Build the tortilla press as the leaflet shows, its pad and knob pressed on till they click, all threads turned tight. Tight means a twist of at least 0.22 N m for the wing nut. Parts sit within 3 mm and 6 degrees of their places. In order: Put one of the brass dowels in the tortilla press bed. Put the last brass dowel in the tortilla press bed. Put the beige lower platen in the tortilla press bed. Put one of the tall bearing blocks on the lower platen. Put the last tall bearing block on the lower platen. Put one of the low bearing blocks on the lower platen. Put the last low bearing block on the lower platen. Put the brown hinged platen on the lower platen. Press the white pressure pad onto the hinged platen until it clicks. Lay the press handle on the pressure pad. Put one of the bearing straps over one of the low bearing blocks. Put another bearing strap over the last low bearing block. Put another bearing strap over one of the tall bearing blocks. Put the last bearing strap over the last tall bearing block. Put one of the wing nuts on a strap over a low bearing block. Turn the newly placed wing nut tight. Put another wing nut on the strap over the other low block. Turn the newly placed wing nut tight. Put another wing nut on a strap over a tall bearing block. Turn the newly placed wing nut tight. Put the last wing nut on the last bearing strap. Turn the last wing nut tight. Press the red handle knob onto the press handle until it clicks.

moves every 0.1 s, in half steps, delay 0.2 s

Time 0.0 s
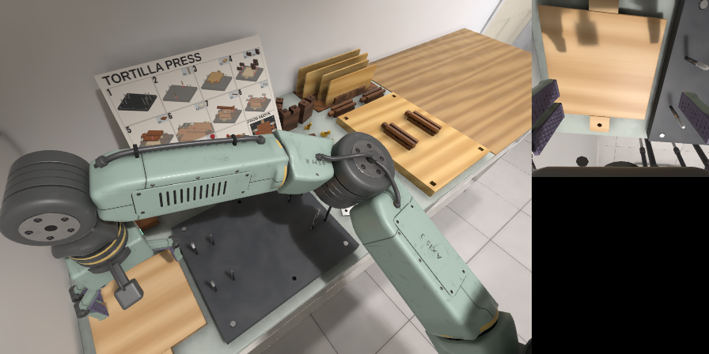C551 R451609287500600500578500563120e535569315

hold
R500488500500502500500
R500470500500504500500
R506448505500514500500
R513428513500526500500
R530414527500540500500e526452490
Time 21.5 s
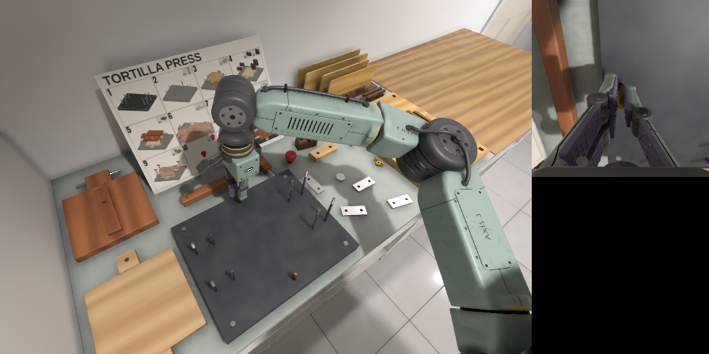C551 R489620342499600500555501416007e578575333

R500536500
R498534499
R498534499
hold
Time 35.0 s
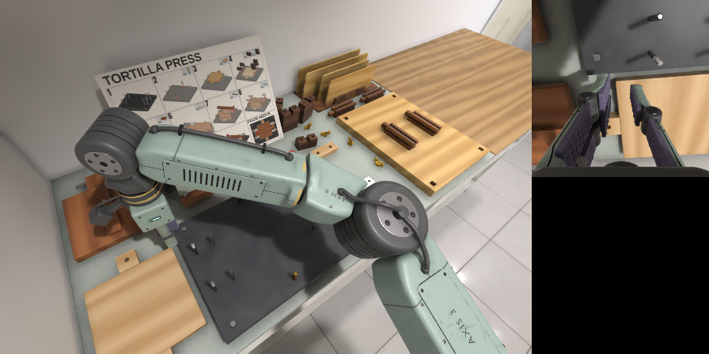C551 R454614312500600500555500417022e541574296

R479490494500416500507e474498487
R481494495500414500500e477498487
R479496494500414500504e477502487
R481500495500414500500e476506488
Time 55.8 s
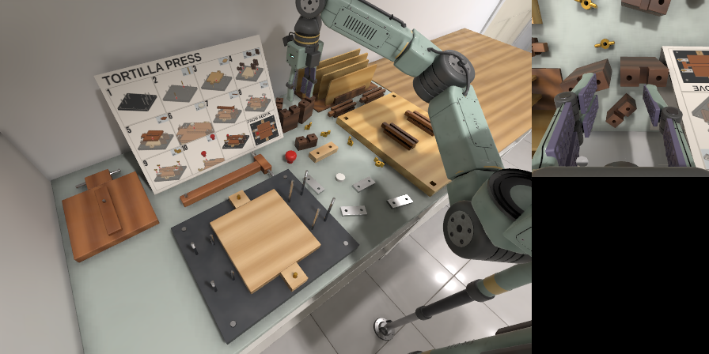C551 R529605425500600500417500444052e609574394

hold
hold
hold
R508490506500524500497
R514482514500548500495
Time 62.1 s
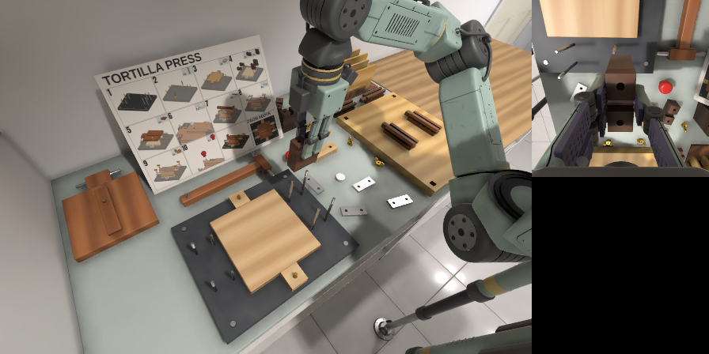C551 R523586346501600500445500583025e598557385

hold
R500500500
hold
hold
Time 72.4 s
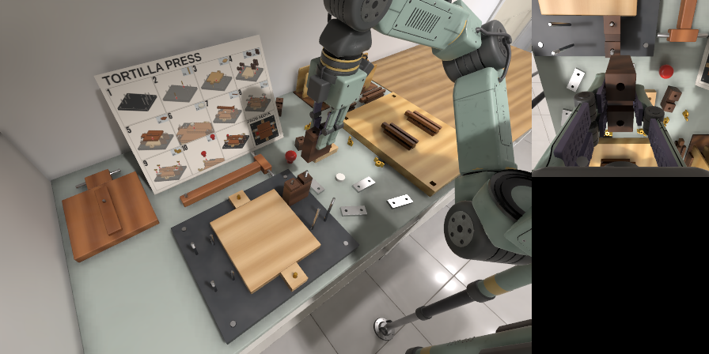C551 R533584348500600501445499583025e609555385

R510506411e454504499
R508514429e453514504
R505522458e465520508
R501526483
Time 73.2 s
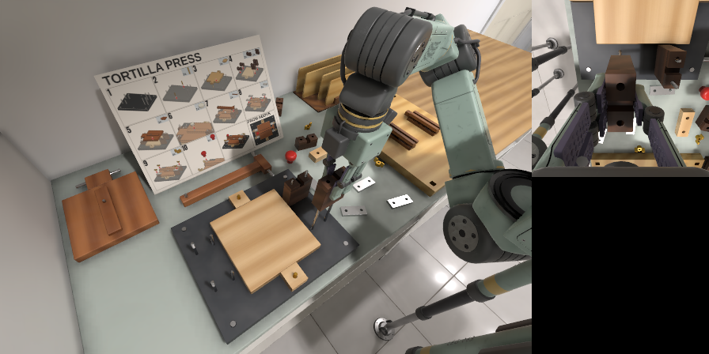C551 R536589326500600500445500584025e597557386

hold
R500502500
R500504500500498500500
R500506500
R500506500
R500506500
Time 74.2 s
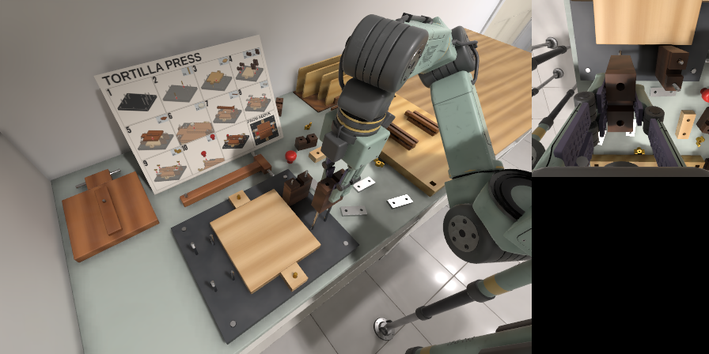C551 R536591326500600500445500583025e597559386

hold
hold
R500508500
R500520500
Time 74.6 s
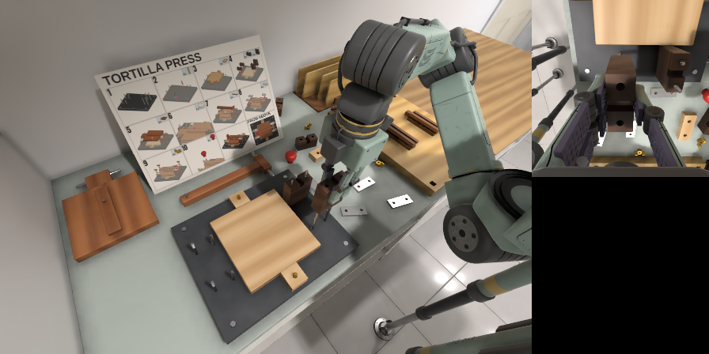C551 R536592326500600500445500583025e597559386

R500534500
R500542500
R500552500e505518509
R500560500e507520511
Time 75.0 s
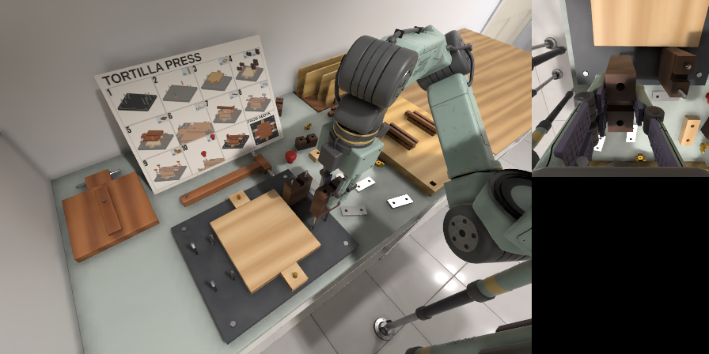C551 R536600326500600500445500583025e597562388

R500560500
R500552500
R500538500
R500520500
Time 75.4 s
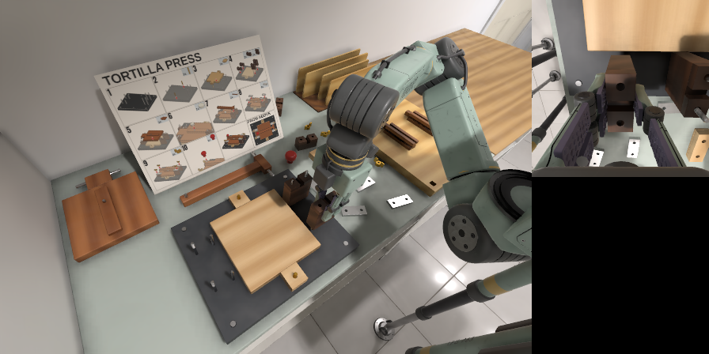C551 R536612326500600500445500583025e597567390

R500508500
R500506500500500500513
hold
hold
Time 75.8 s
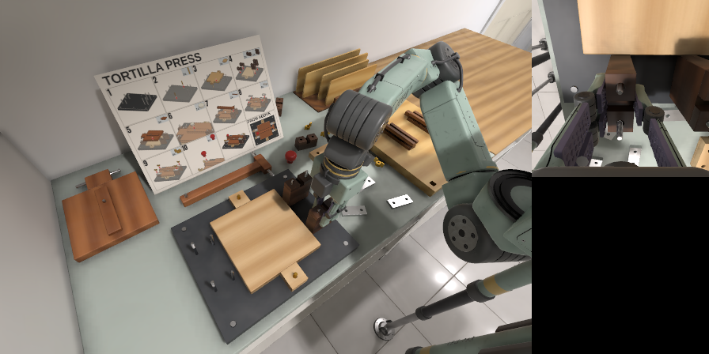C551 R536615326500600500445500583025e597568391

hold
hold
hold
hold
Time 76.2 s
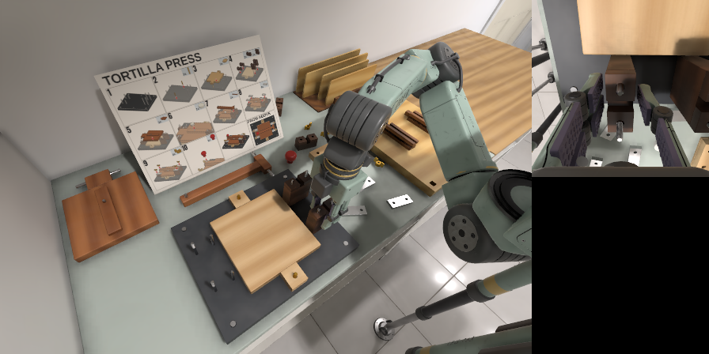C551 R536615326500600500445500583038e597568391

hold
R500480500
R499458502500502500500
R498432506500506500500e508466486
R496414517500514500500
R494414546500526500500
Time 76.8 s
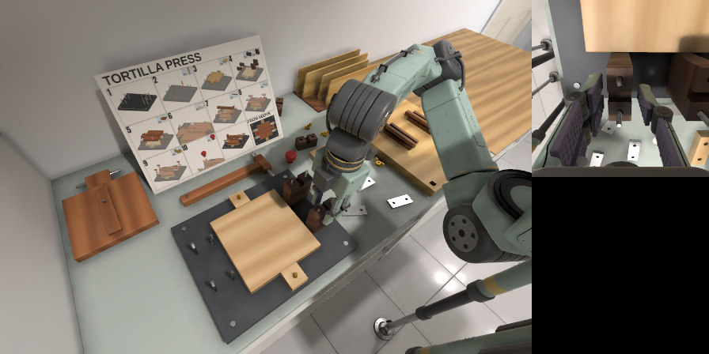C551 R535606327500600500446500584038e598564389

R490420579500536500500
R488440604500544500500e546482494
R487462615500550500503e545488495
R486480622501554498500e541494497
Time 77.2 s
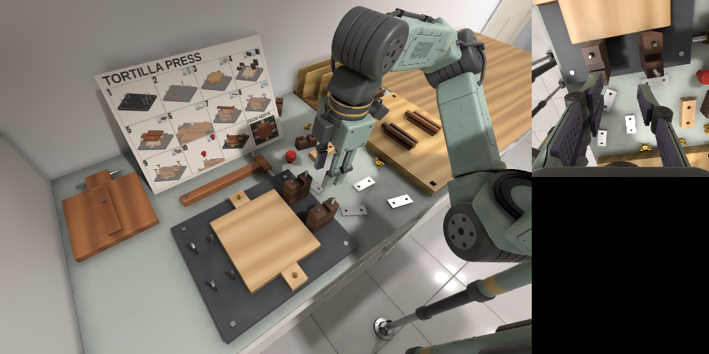C551 R533588345500600499474501596038e605559387

R488494624501556498500e534496496
R490500628503562500500e528496497
R490502631503566500500e521494496
R491502632503566500500e511492496
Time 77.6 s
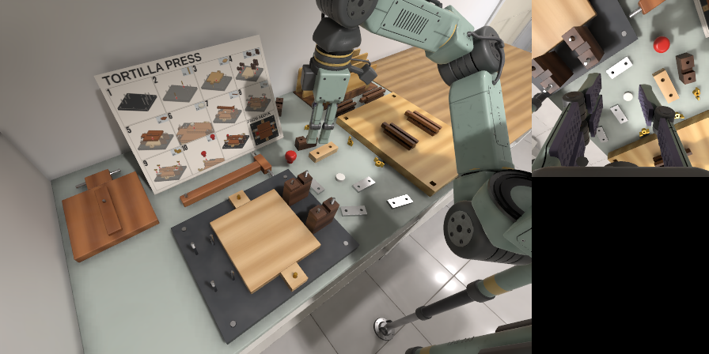C551 R531586368500600499511501599041e613558387

R493502633502568501500e501494496
R495502634502570501503e493496497
R496502636503570500500e480496499
R496502636503568500500e466498501
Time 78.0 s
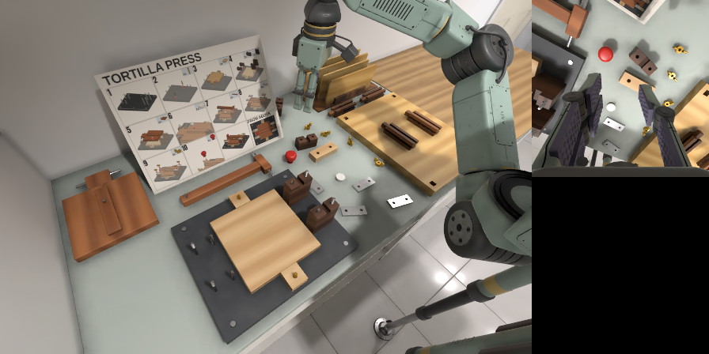C551 R529586396500600498557501582043e613557386

R494504631503566500500e455504502
R492514627503562500500e443512503
R488528624503562500500
R477550608503558500500
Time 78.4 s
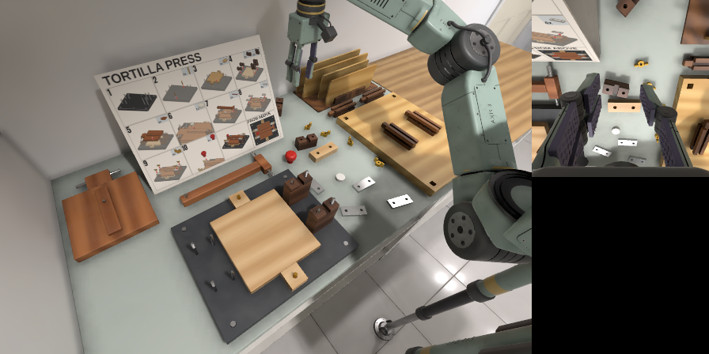C551 R527587424500600498589501545044e602558387

R468570590504554498500
R466586565504548498500
R465590541504540501500
R471586526503532500500e485536509
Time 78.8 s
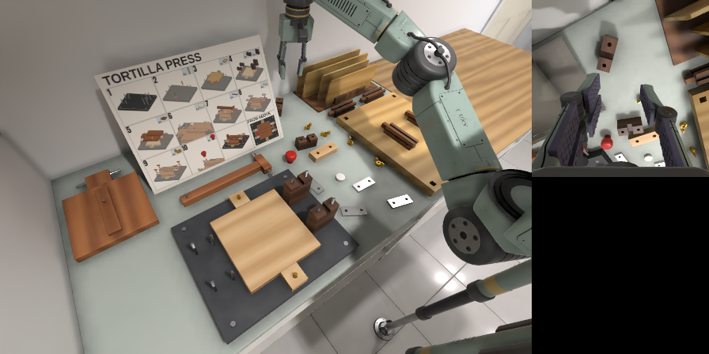C551 R522600443500600498600500507044e586567388

R482574513503522500500e500526510
R491554505503514500500
R496538502502508501500
R499518502
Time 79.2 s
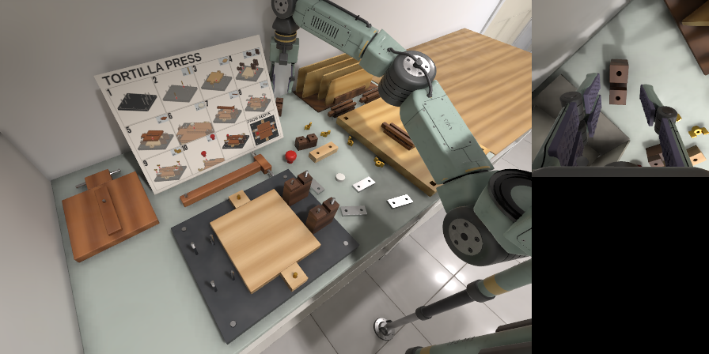C551 R517616447500600500599500488044e585574390

R500506500500502500500
hold
hold
R500512500
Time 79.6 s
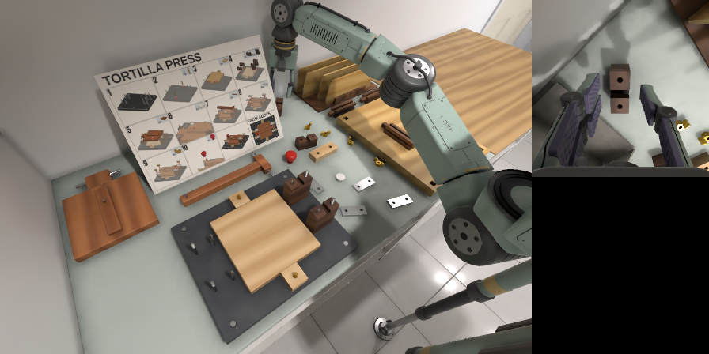C551 R517619447500600500599500486044e586575391

R500524500
R500532500
R500534500
R500528500
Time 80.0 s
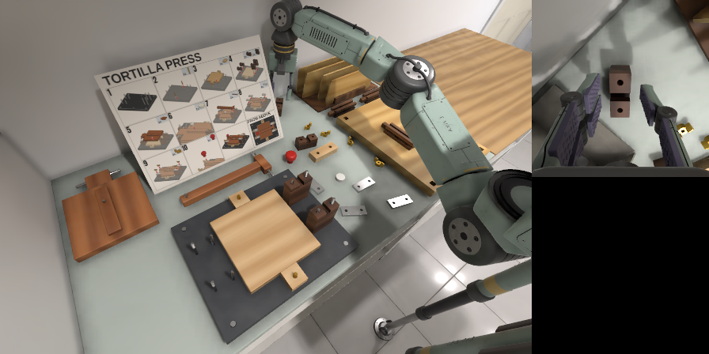C551 R517623447500600500599500486044e587577392

R500518500
hold
hold
R500500500500500500460
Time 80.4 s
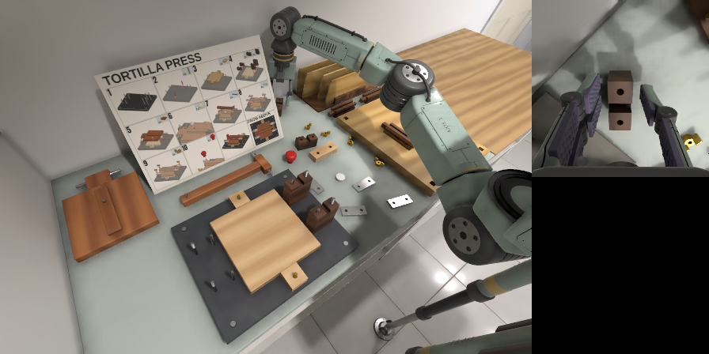C551 R517627447500600500599500487044e588579393

R500500500500500500460
R500500500500500500460
R500500500500500500463
hold
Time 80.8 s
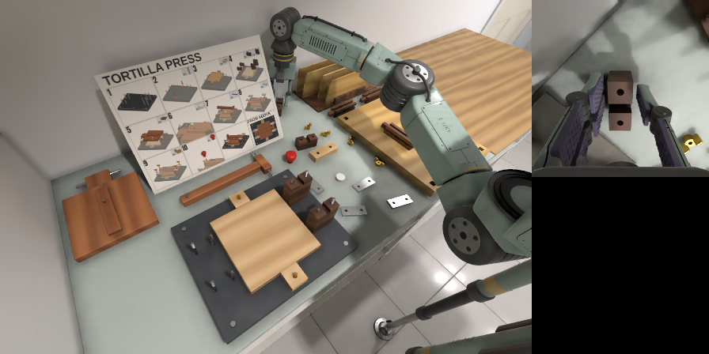C551 R517627447500600500599500487029e588579393

hold
hold
hold
hold
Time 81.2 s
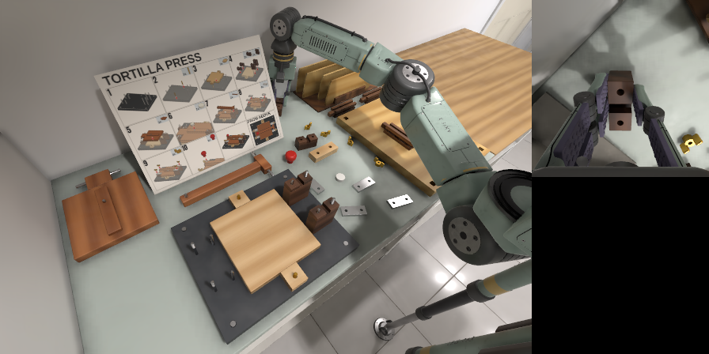C551 R517627447500600500599500487026e588579393

hold
R500482500
R503460500e495476491
R508434499
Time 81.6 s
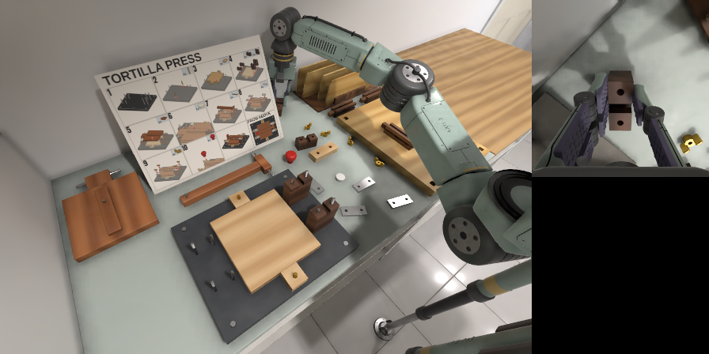C551 R517626447500600500599500486025e588579393

R514414498
R518400494
R520388488
R522384476e491444472
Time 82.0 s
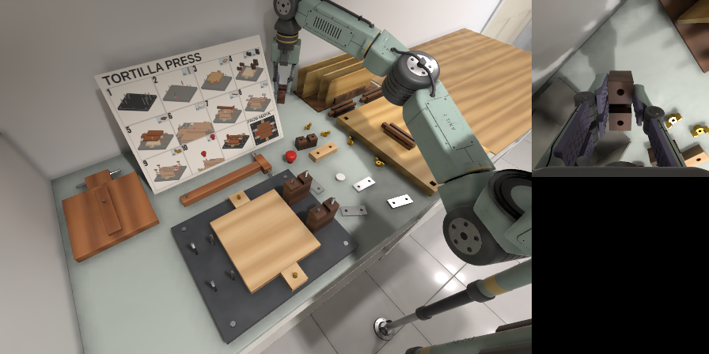C551 R520609447500600500599500486025e586571390

R519400461e509446476
R510432434e543454488
R496470407e565466496
R481494390e557474497
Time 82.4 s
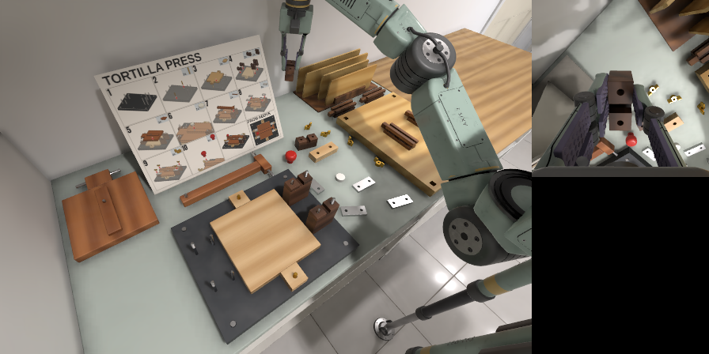C551 R523587437500600500599500487025e589560385

R471500379e537484496
R463502377e514502501
R457502375497494500500
R452502374497466500500
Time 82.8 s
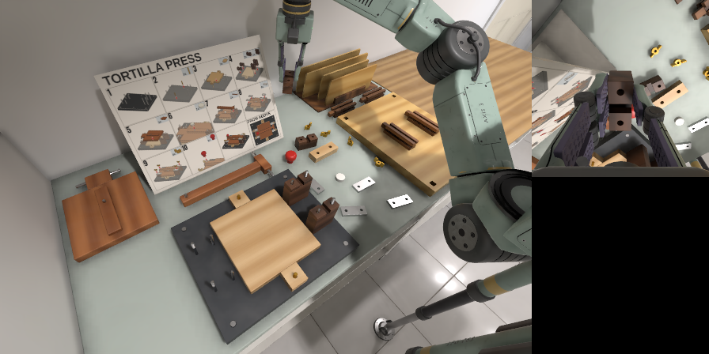C551 R518586412500600501599500487025e598556385

R450500377497436500500
R449500382497422500500e457506496
R447502381498414499500e448506491
R448500386500416500500e440508488
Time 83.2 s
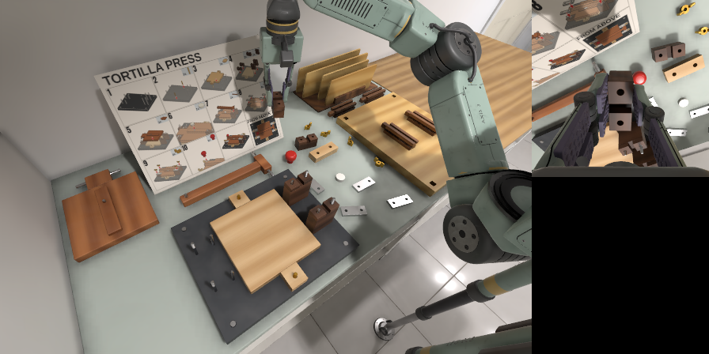C551 R506586382500600500594500534025e592557384

R446500385499416502500e433510484
R444500385497416500500e425510478
R442500387497418500500e419510470
R443500392500424500500e418510465
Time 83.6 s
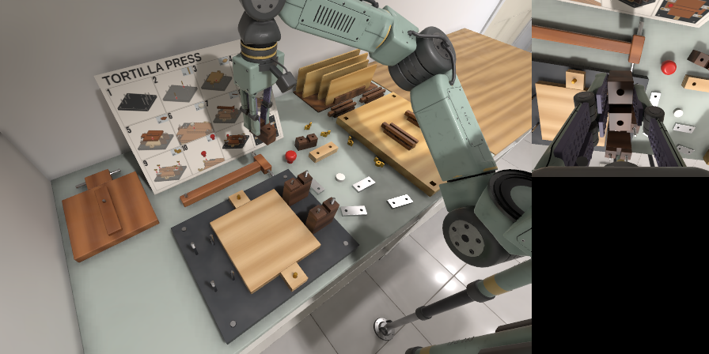C551 R496586360500600500561500579025e578558380

R443500392499426502500e417510456
R441500388499428502500e421508449
R443502392499432502500e421508442
R445504396500436503500e422510437
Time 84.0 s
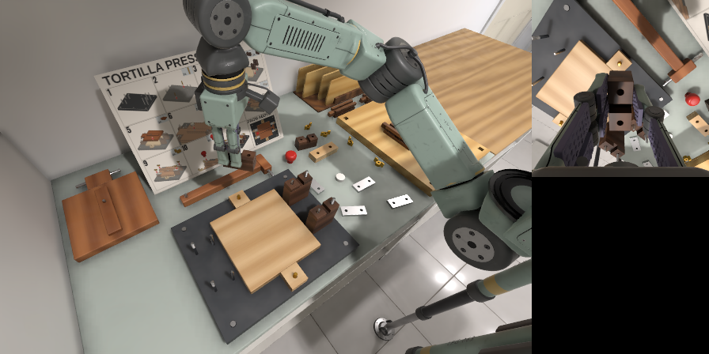C551 R484586336501600500509500600025e559560370

R445512396500440503500e427512434
R452538413500448500500e447512447
R463562434500456500500e465522470
R476572463499466502500e477532494
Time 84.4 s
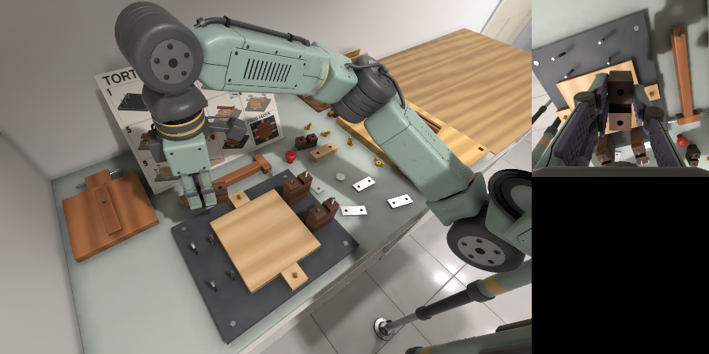C551 R471592313501600500461500592025e544562356

R485566483499476502500e488534508
R492550494499484502500
R497534497499490502500
R500518500
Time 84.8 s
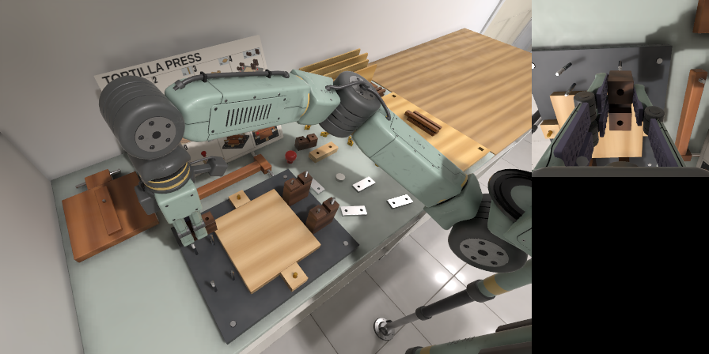C551 R468604309500600500446500584025e541569356

hold
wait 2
R500502503
R502504501
R502506501
